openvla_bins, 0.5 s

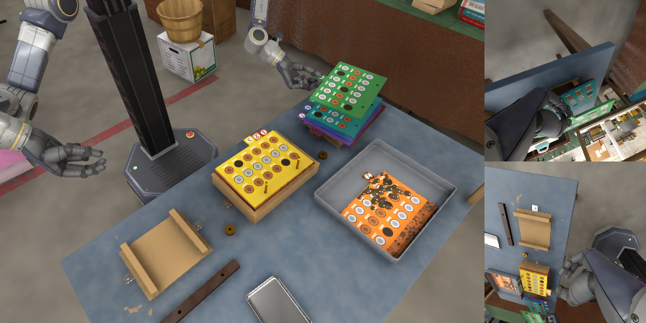R -318 -4 665, 96 -4 27, -18 64 75, 19, tips 15 30 124, 24 64 125, 6 64 125, -10 40 66, -22 40 59. L 250 -275 985, 89 22 -41, -14 -71 -69, 0, tips 14 -41 124, 24 -54 125, 6 -56 124, -10 -42 57, -22 -41 51. Base. Camera 727, -2 -62 -79

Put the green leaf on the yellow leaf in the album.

128 128 128 128 128 128 51 128 128 128 128 128 128 128 128 128 128 128 128 128 128 128 71 168 95 127 137 137 0 128 128 128 128 128 128 128 128 128 128 128 128 128 128 128 128 128 128
